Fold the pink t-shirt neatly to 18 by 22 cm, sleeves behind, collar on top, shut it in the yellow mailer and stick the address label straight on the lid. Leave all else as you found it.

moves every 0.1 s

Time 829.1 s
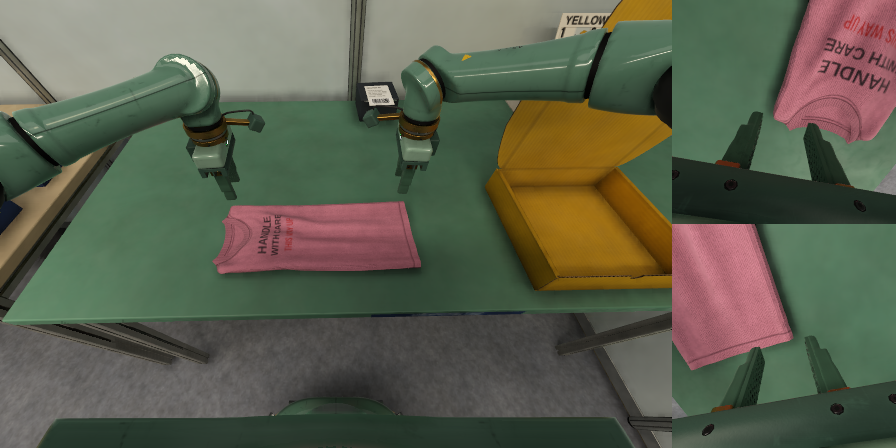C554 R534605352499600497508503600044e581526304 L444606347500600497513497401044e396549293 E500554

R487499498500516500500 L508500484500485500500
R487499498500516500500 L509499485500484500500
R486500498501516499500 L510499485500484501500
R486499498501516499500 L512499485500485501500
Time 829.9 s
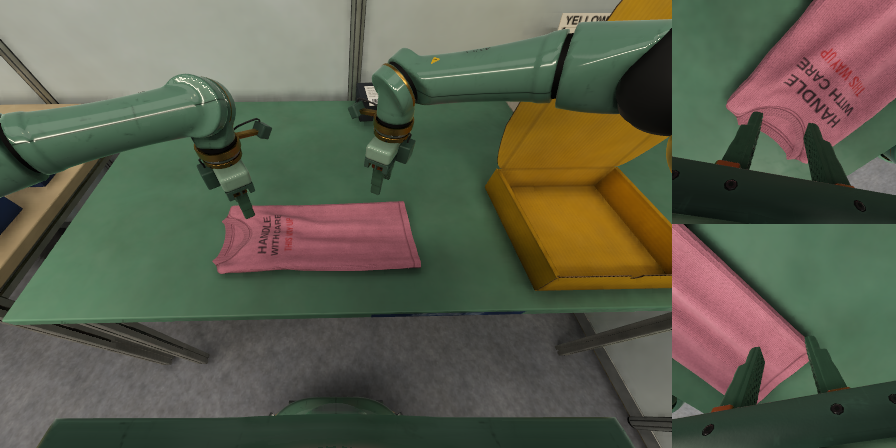C554 R522605351499600499553501585044e574526305 L453606334500600499556500417044e394545292 E500554

R485500498501516500500 L515500487500485500500
R485499498501516500500 L516500487500484500500
R485499497501516500500 L516499487500484500500
R484499497501516500500 L516499487500485500500
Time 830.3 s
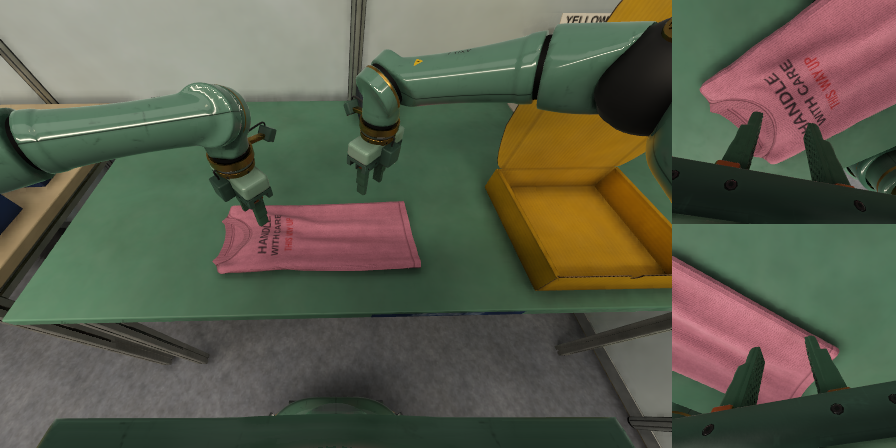C554 R516605350500600500572500570044e569527306 L460606329500600500573500432044e396544294 E500554

R484500497500516500500 L517500487501485500500
R483500497500516500500 L519500487501484500500
R481500496500515500500 L523500487500484500500
R480501496500515500500 L527502486500484500500e518500510
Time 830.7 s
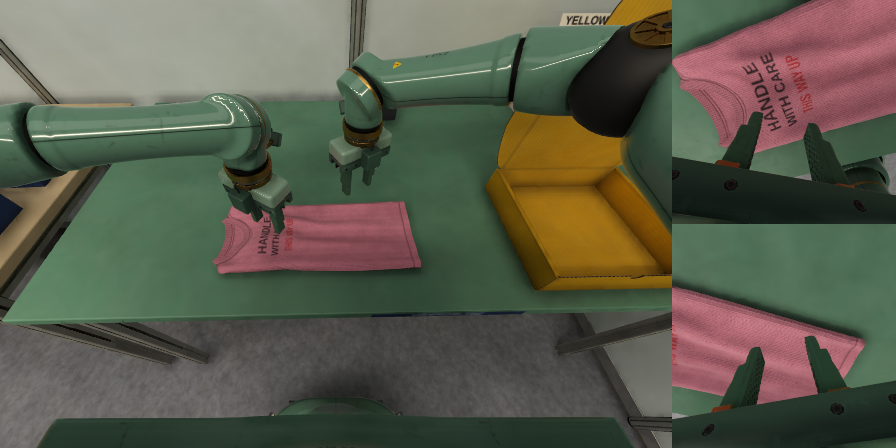C554 R508605349500600500586500551044e564528307 L468606324499600500587501451044e401542297 E500554

R478503496500515500500 L530504486500484500500
R476505496501515500500 L533505486500484500500
R477506495501514500500 L533505487500484499500
R479507495500514500500 L532507488500484499500
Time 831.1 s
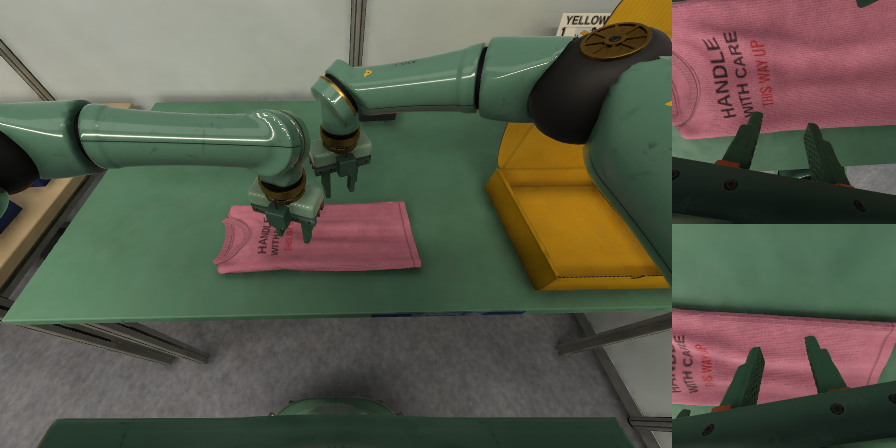C554 R499607347500600500595500531044e556530307 L481608318499600500596501473044e412542302 E500554

R481509496500515500500 L528509490500484500500
R484511497500515501500 L524511492500484500500
R489513498500513501500 L517513494500485499500
R494515498500511500500 L510516496500487499500
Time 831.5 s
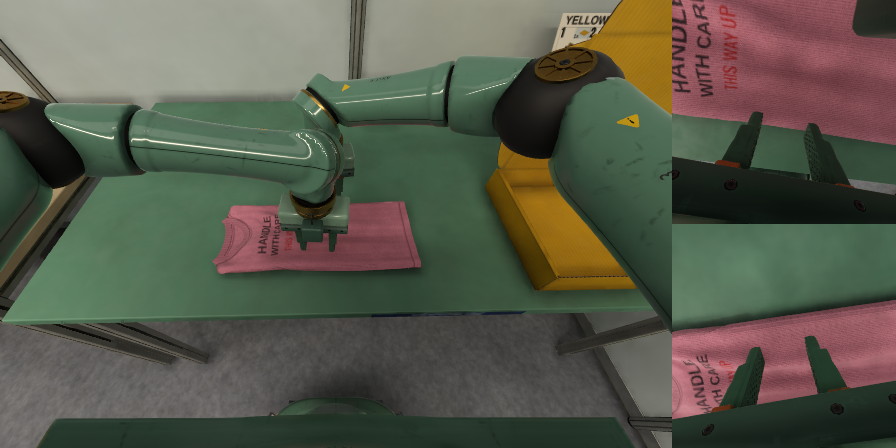C554 R492612346499600500600501510044e549534307 L491613315499600500600501496044e421543305 E500554

R497519499501507500500 L504519498500492500500
R499520500501503500500 L501519499
R500513500 L499512499
R500504499
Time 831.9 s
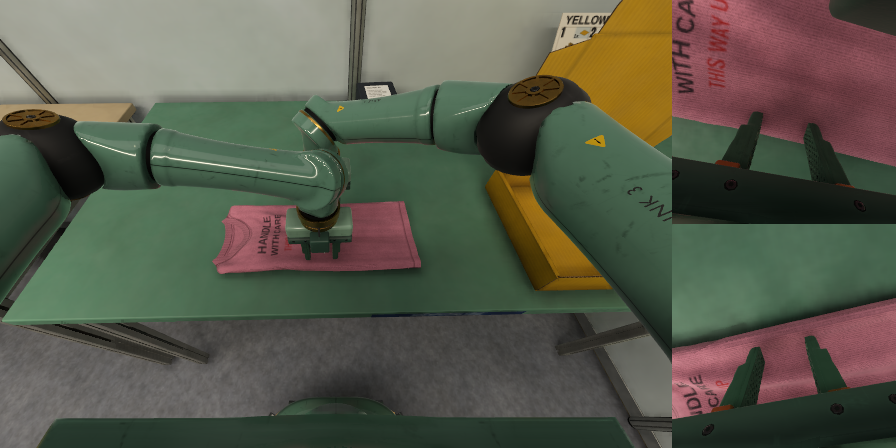C554 R491620346500600500600500503044e547539306 L492620314499600500600501504044e423547304 E500554

hold
hold
L501500500
hold
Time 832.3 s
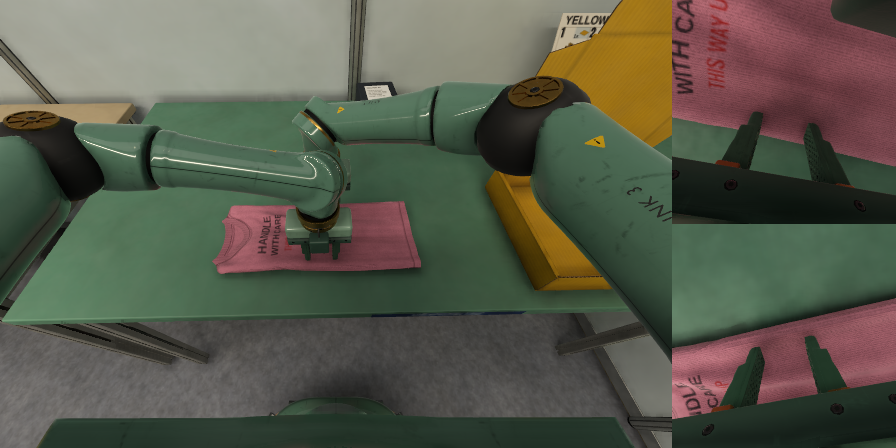C554 R491620346500600501600500503044e548539306 L492621314499600500600501504044e423547304 E500554

R500500499500500500506 L500500500500500500506
R500501499 L500501500
R500503500 L500503499
R500503500 L500504499
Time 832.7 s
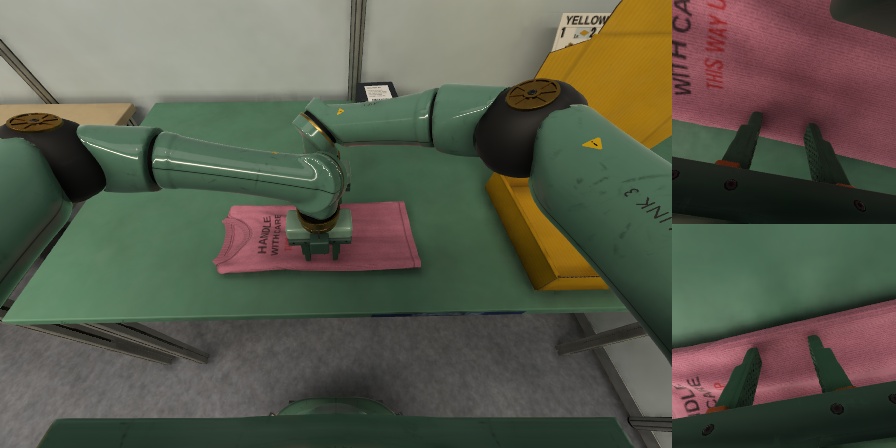C554 R491621346500600500600500503050e547540306 L492621314499600500600501504044e423548304 E500554

R500503500 L500503500
R500503499 L500503500
R500504499 L500504499
R500504499 L500504499
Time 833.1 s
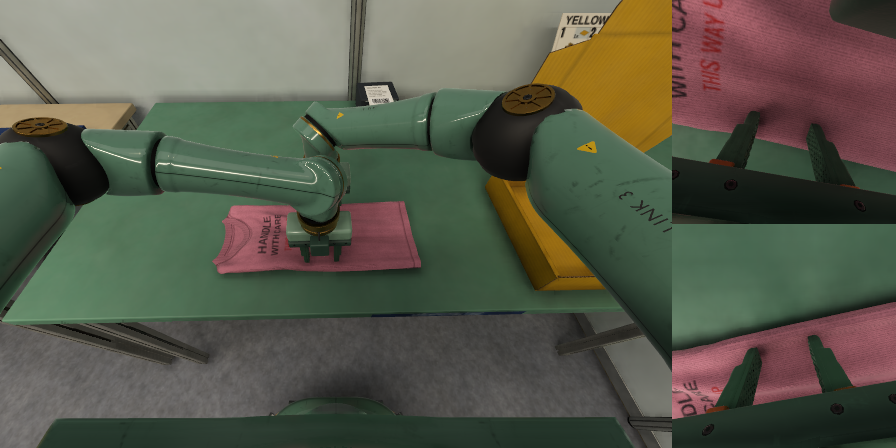C554 R491622346500600501600500503050e547541306 L492623314499600500600501504050e423549304 E500554

R500503500 L500503499
R500503500 L500503500
R500504499 L500503500
R501504499 L500503499
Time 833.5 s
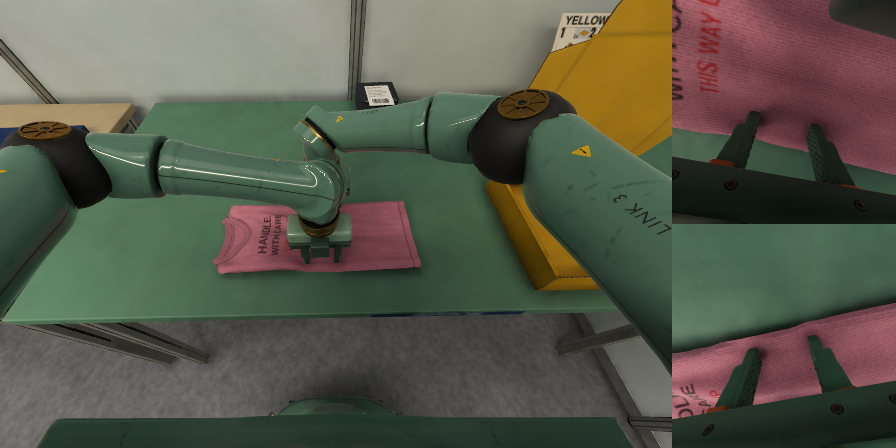C554 R491624346500600501600500503050e547542306 L492625314499600500600501504050e423550304 E500554

R501503499 L500504499
R500502500
R500502500
L500504500500500500500
R500502500
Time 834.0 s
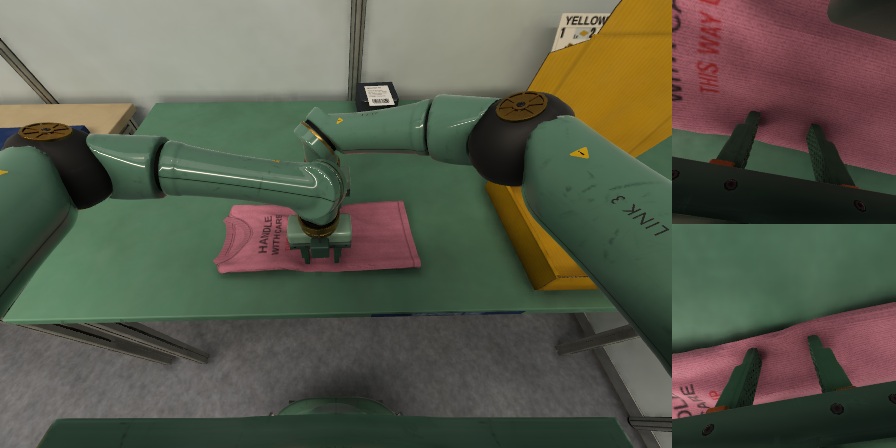C554 R491624346500600501600500503050e547543306 L493625315500600500600500503050e423551304 E500554

R500503500 L499503499
hold
hold
R500503500500500500495 L500503499500500500493
hold
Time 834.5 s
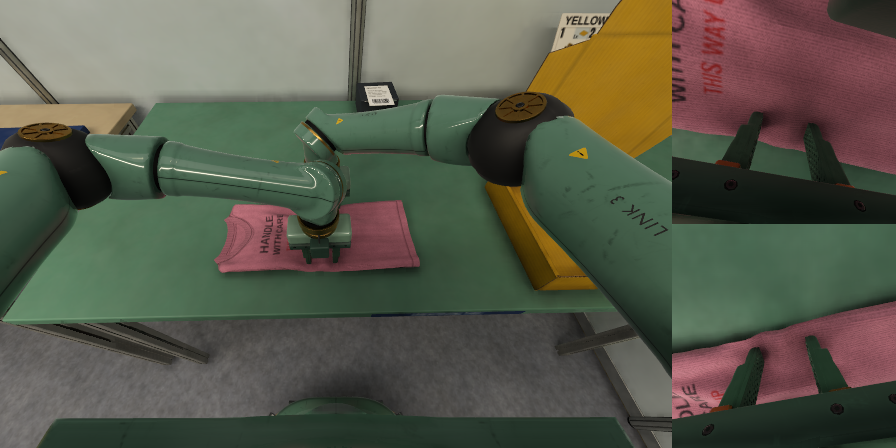C554 R491624346500600501600500503045e546543306 L493625314500600501600500503044e423551304 E500554

hold
hold
R500503500500500500496 L499503500499500500497
hold
hold
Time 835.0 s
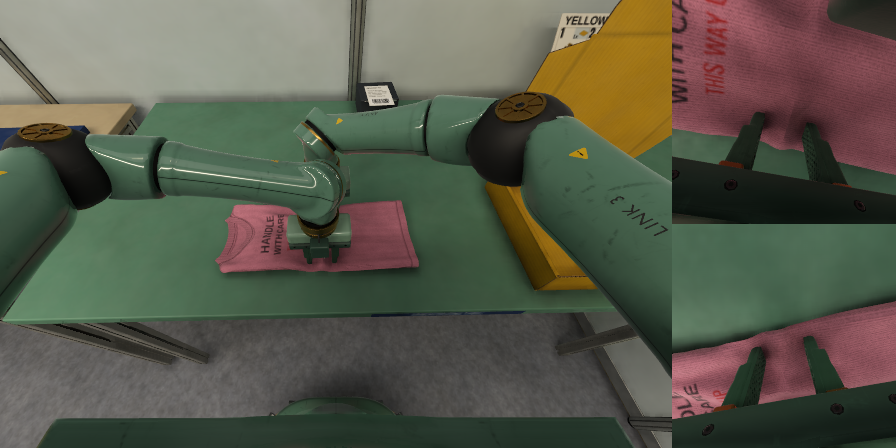C554 R491624346500600501600500503041e546543306 L492625314500600500600500503041e423551304 E500554

hold
R501504500499500500496 L499504500500500501496
hold
R500503499500500500500
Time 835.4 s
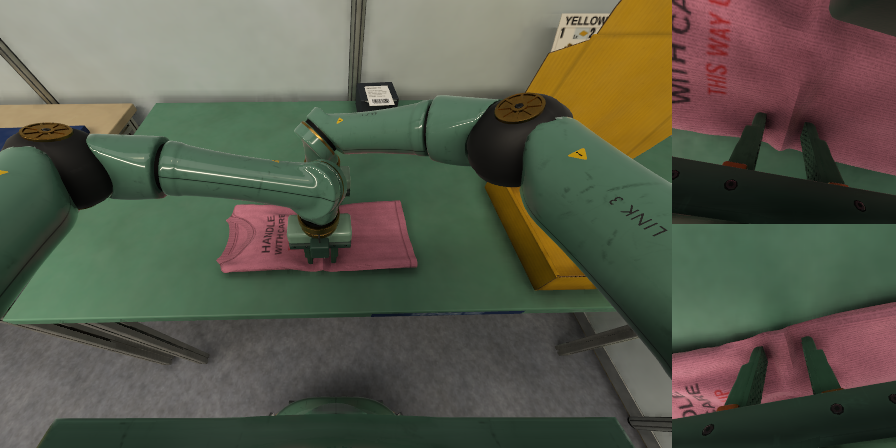C554 R491624346499600500600501503038e546543306 L492625315499600500600501503037e423551304 E500554

L500503500
R500504500500500500496 L500503499500500500496
hold
hold
R501503500 L499504500
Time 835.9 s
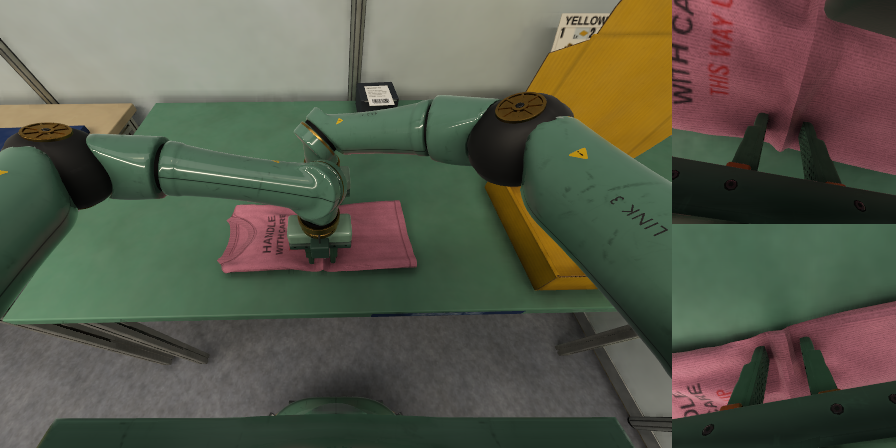C554 R491624346499600501600500503034e546543306 L493625314500600501600500503033e423551304 E500554

R501503500500500500495 L499504500500500500496
hold
L499503499
R500504500
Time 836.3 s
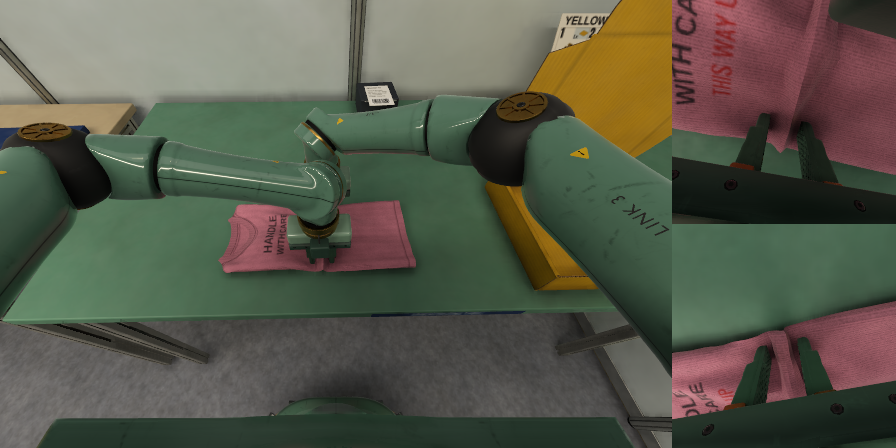C554 R491624346499600501600501503029e547543306 L492625314500600501600500503030e423551304 E500554

R500503500500500500496 L499504499499500500496
hold
hold
R500504500
R500504500499500500496 L500503500500500501495
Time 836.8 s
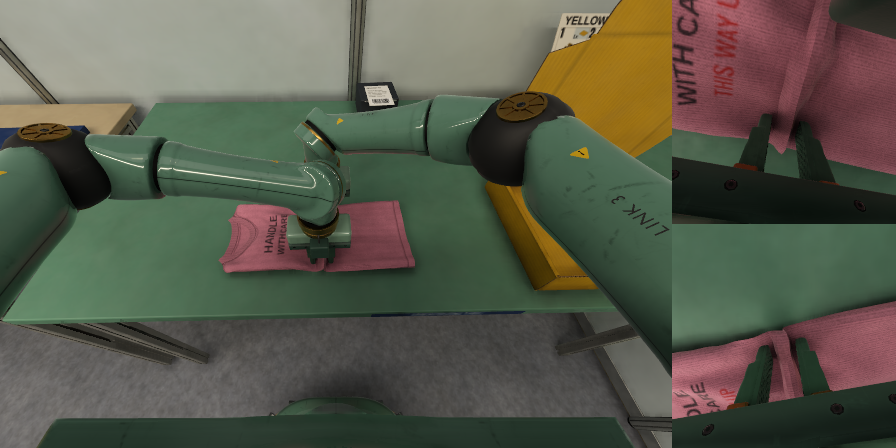C554 R491624346499600501600501503026e547543306 L492625314500600500600500503026e423551304 E500554

hold
L499504500
R501503499
R500503499500500500495 L499504500500499500496
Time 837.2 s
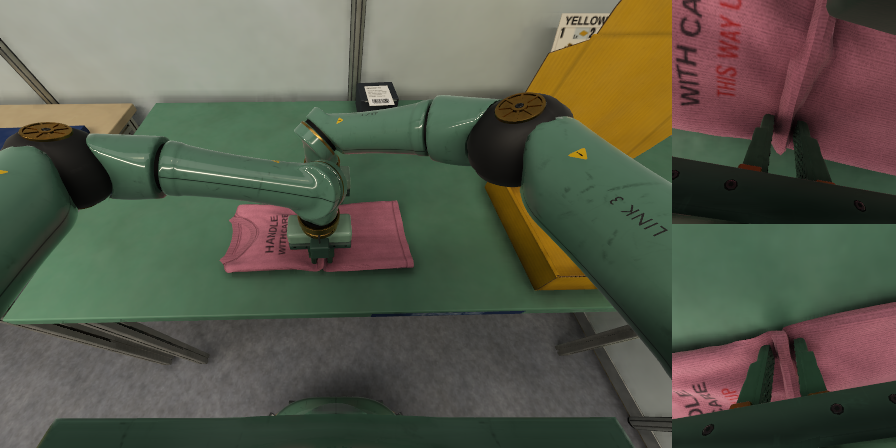C554 R491624346499600500600501503023e547543306 L492625314499600501600501503022e423551304 E500554

R500504500
L499503499499500500500
hold
R500503500500500500495 L500504500500500500496
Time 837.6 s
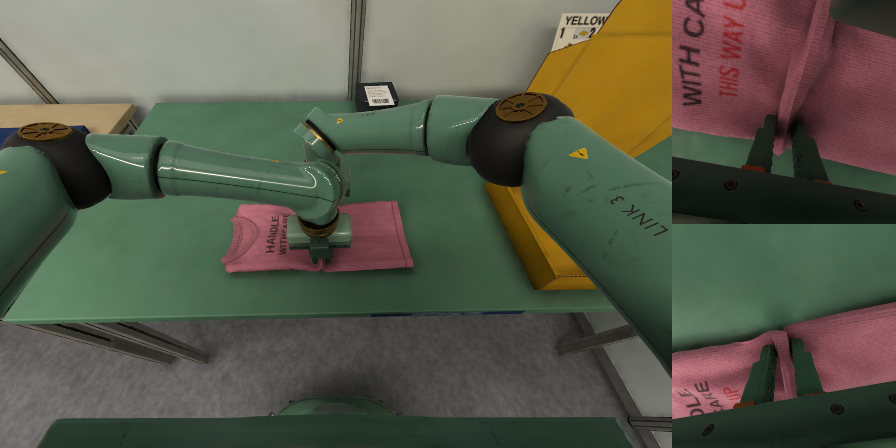C554 R491624346499600500600501503019e547543306 L492625314500600500600500504018e423551304 E500554

hold
R500500500 L500500500
hold
hold
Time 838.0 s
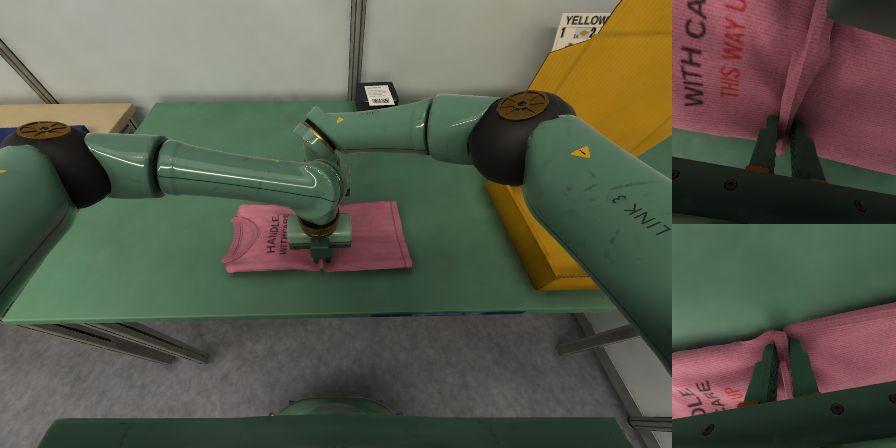C554 R491624346499600501600501503014e547543306 L493624314500600500600500504014e423550304 E500554

hold
hold
L500501500500500500497
R500501500 L500501500500500500496
R500502500 L500502500
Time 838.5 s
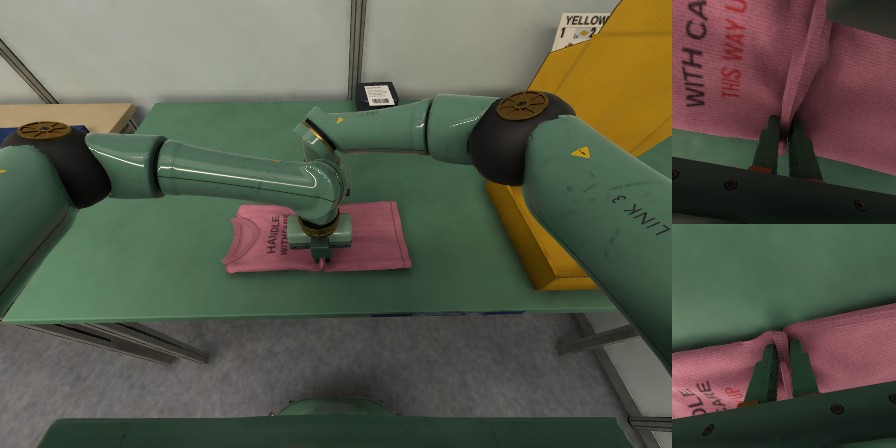C554 R491624346499600501600501503014e547543306 L493624314500600501600500504011e423550304 E500554

L500502500500500500503
R500502500500500500496 L499502500500500500497
L499502500500500500496
L500502499
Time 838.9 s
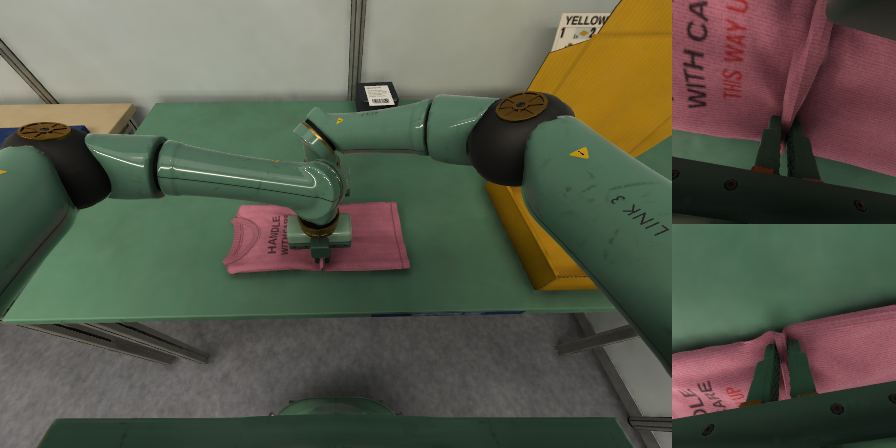C554 R491624346499600501600501503011e547543306 L493625315500600501600500503009e423550304 E500554

hold
R500502500500500500497 L500502499499500500497
R500502500500500500497
hold
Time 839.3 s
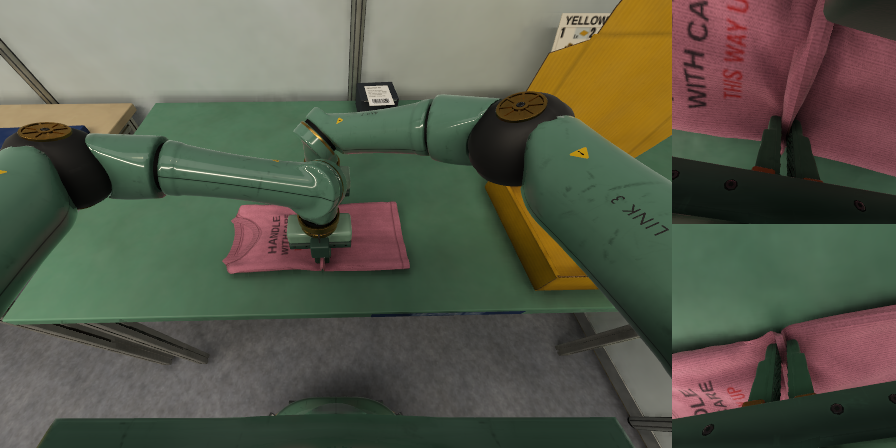C554 R491624346499600501600501503009e547543306 L493625314500600500600500503008e423550304 E500554

hold
R500502500500500500497 L500503500500500500497
L500503500500500500504
L499502499500500500490
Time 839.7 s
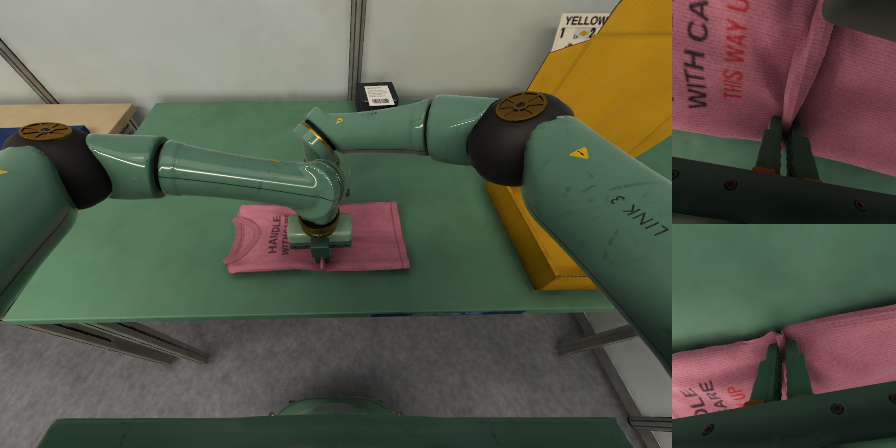C554 R491624346499600501600501503007e547543306 L493625315500600500600500503007e423551304 E500554

hold
hold
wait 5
R500498500 L500497500
R500492500 L500492500
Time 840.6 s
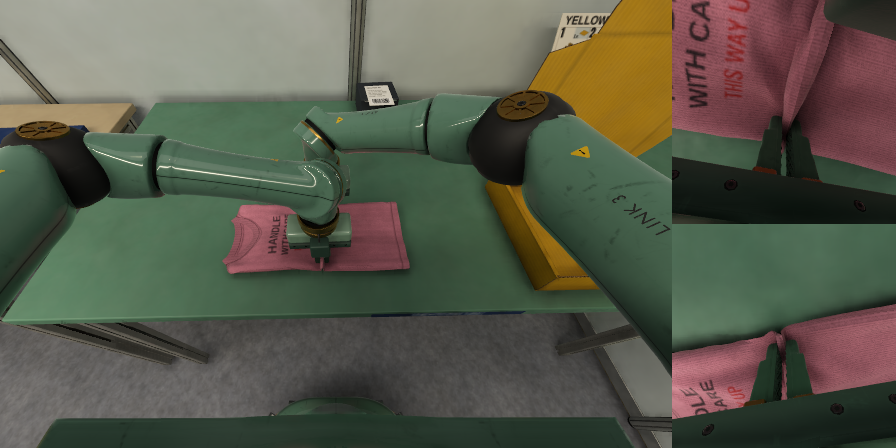C554 R491623346499600501600501503007e547542306 L493624314500600500600500503007e423550304 E500554

R500485500 L500485500
R500479499 L500480499
R500477499 L500478499
R500478500 L500478499
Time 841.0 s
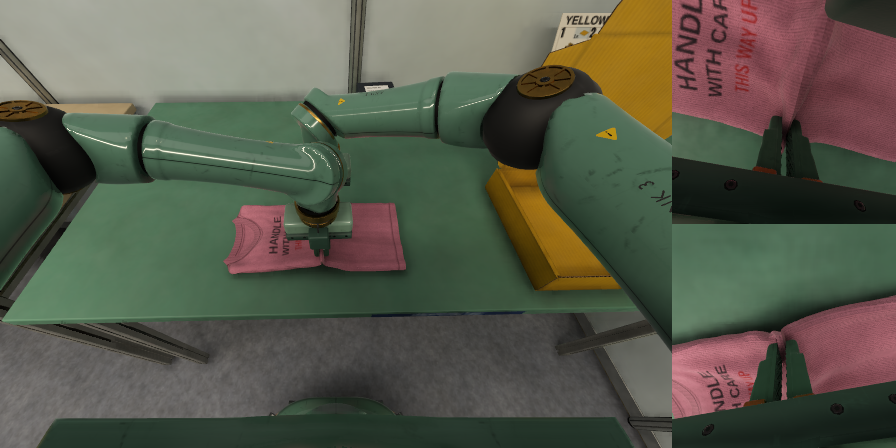C554 R491615346499600501600501503007e548537307 L493616314500600501600500503007e422545305 E500554

R500478500 L500478500
R500478499 L500478500
R500478499 L501478499
R500478500499500500500 L501478499
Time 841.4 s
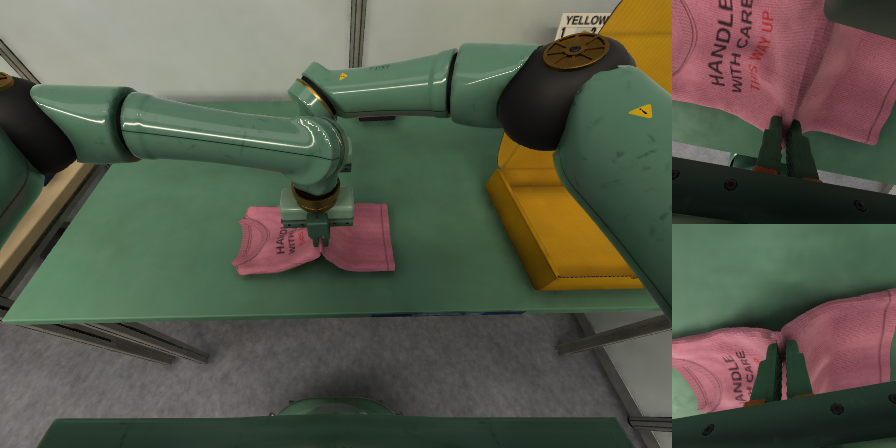C554 R491606346499600501600501503007e550531307 L493606314500600500600500503007e422538305 E500554

R500478500 L500478500
R500478500 L500478500
R500478499 L500478499
R500478499 L501478499
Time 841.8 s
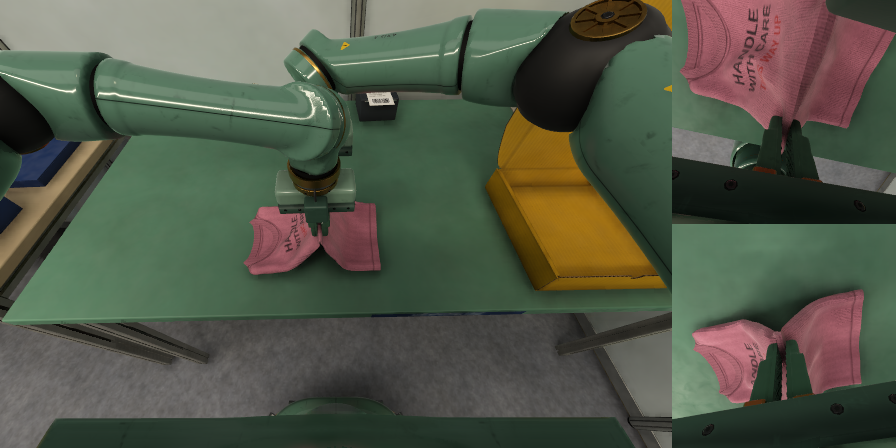C554 R491597346499600500600501503007e550526306 L492597314500600500600500503007e421531305 E500554

R500479499 L501478499
R500478500 L500478499
R500478500 L500478499
R500478500 L500478500
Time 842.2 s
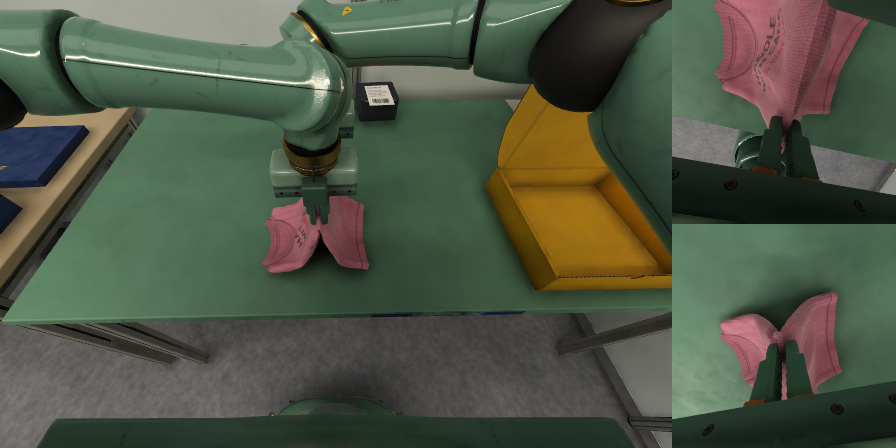C554 R491587346499600500600501503007e550520305 L493588314500600500600500503007e421525304 E500554

R500478499 L500478500e500489498
R500478499 L500478500
R500478500 L500479499
R500478500 L501478499
